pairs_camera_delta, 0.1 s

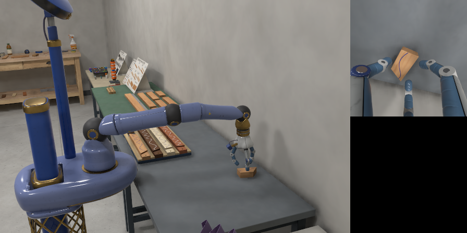R 330 223 1658, 10 94 32, -8 -31 95, 62, tips 0 -49 147, 29 17 147, -30 17 147. Base. Camera 807, -3 -95 -32

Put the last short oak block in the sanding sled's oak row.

position x=+2 y=+19 z=+8 rotation rx=+0.1 ry=+0.1 rz=-0.1 grip=-1 thumb thumb_x=+0 thumb_y=+1 thumb_z=+0 index index_x=+1 index_y=+0 index_z=+0 middle middle_x=+0 middle_y=+0 middle_z=+0
